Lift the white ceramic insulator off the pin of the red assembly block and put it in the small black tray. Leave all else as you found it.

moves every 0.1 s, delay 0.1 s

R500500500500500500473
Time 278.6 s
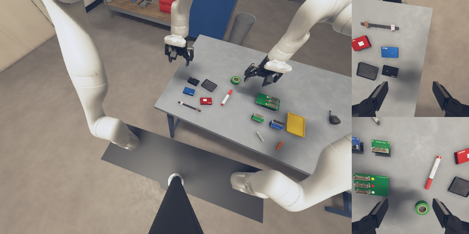C566 R598625357500600500405500533085e621529283 L499619386500600500405500532086e436524341

R495501500498502501500
R487502499495506502500
R475505498490512504500
R464507497485518507500
R457510496482521510500
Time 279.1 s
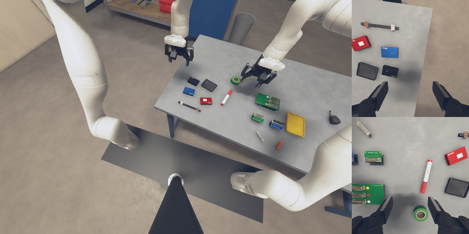C566 R591626356494599490411500545063e620532289 L499619387500600500405500532086e436524342

R456511496483522512500
R458511496484522513500
R460511496485522515500
R461512496486523516500
R463513496488523517500
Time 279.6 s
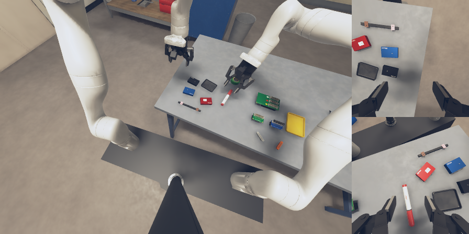C566 R567632354463588470437500578058e620544305 L499619386500600500405500532086e436524341

R464514496490523519500
R467515495491523520500
R471515496493522520500
R475515496495521519500
R481515496497520518500
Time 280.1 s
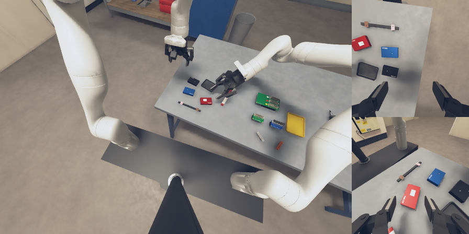C566 R549640352426564479473501596058e634553305 L499619386500600500405500532086e436524341

R486515496499518516500
R491514497500515513500
R496511498500511510500
R499507499500507506500
hold
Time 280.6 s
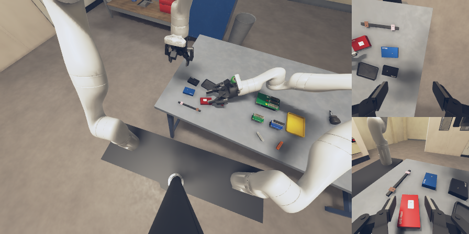C566 R543647351410543499499501600058e653568299 L499619386500600500405500532086e436524342

hold
R501500500
hold
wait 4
R500502500500500500460
R500504500500500500460
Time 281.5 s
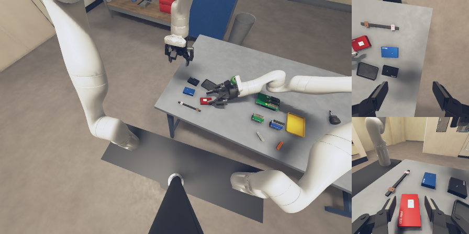C566 R543648351410543501501500600058e655569298 L499619386500600500405500532086e436524341

R500506501500499500460
R500506501
R500506500500499500461
R500505500
R500504500
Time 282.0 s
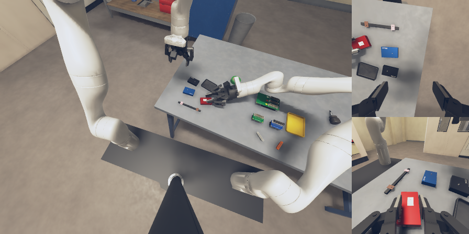C566 R543651351410543500500500600028e655572300 L499619386500600500405500532086e436524341

R500503500
R500502500
R500502500
R500502500
hold
hold
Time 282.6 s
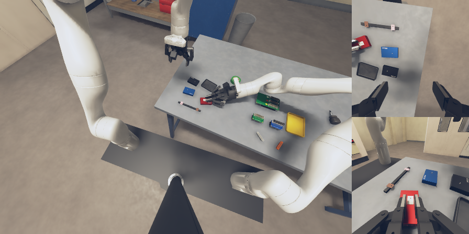C566 R543652351409542499499500600016e655573300 L499619386500600500405500532086e436524341

R500501500
R500500500500500500497
hold
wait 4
R500499500
R500497500
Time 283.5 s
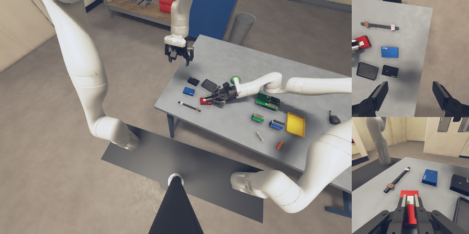C566 R543652351409542499499500600014e655573300 L499619386500600500405500532086e436524341

R500496500
R500495500
R500493500
R500493500
R500494500
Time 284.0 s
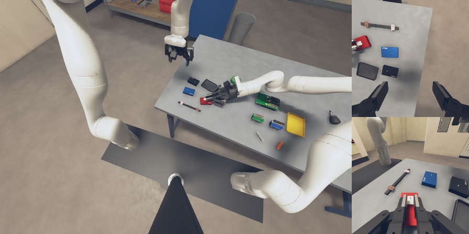C566 R543649351409542499499500600014e655571299 L499619386500600500405500532086e436524341

R500496500
hold
hold
R502497507500500499500
R504494516500500498500
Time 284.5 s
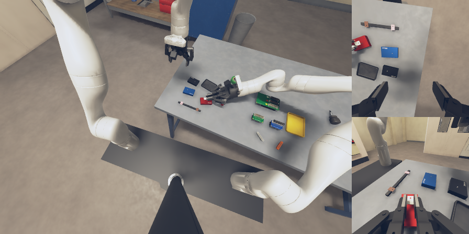C566 R543648351409542499499500600014e655570299 L499619386500600500405500532086e436524341

R508492528500500497500
R511494537500500496500
R514499543500500495500
R512504541500500495500
R511510536500500495500
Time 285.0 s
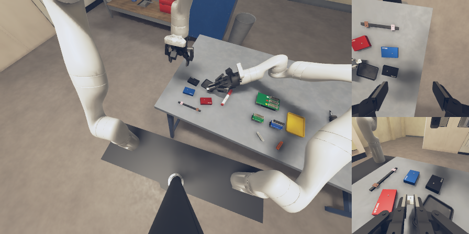C566 R549645369413549500500500600014e647568305 L499619386500600500405500532086e436524341

R509513530500500495500
R505513520
R502510511500500498500
hold
R500501501
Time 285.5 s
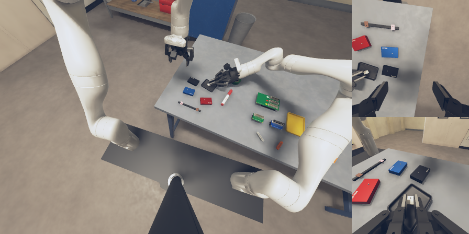C566 R552651381416554499499501600014e641573314 L499619386500600500405500532086e436524341

R501500500
hold
hold
hold
R500501500
R500503500
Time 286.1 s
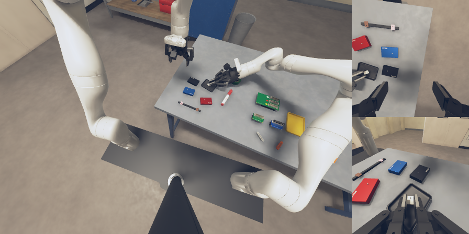C566 R553651381416554499499500600014e641573314 L499619386500600500405500532086e436524341

R500506500
R500508500
R500506500
R500503500500500500508
R500501500
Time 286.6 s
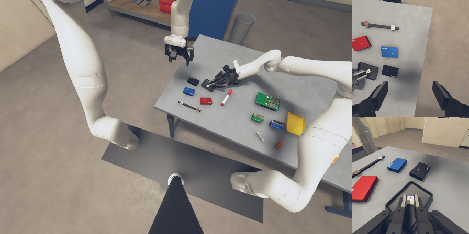C566 R553654381416554499499500600014e641575314 L499619386500600500405500532086e436524341

hold
hold
hold
hold
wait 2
R500492500
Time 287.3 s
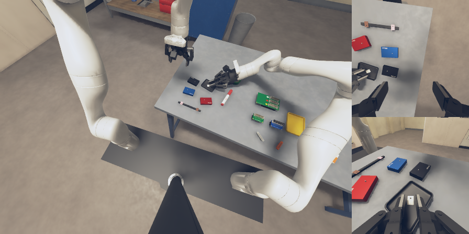C566 R553654381416554499499500600022e641575315 L499619386500600500405500532086e436524341

R502481500500500500538
R508467501
R515460500
R520461500
R520470500
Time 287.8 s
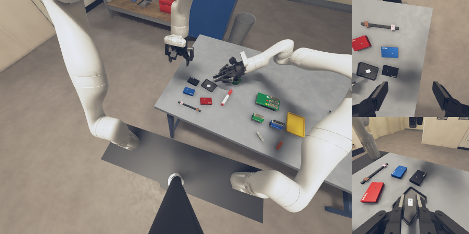C566 R557639381416555500500500600023e641568310 L499619386500600500405500532086e436524341

R518482501
R512490500
R504496500
R501498500
hold
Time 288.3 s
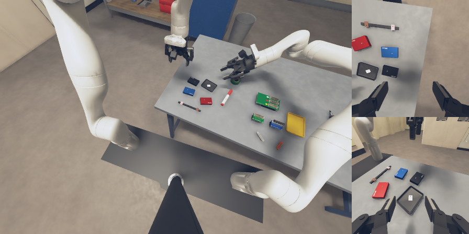C566 R564631381416555500499500600060e642564307 L499619386500600500405500532086e436524342

hold
hold
hold
hold
hold
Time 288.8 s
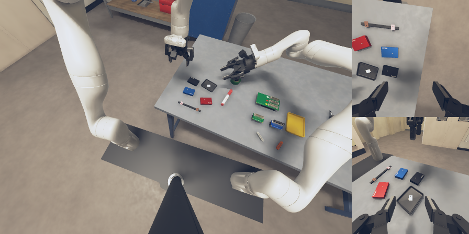C566 R564631381416554499499500600060e642564307 L499619386500600500405500532086e436524341

hold
hold
hold
hold
hold
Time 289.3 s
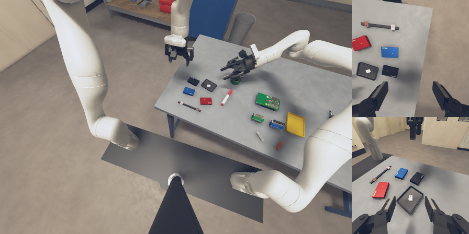C566 R564631381416554499499500600060e642564307 L499619386500600500405500532086e436524341

done
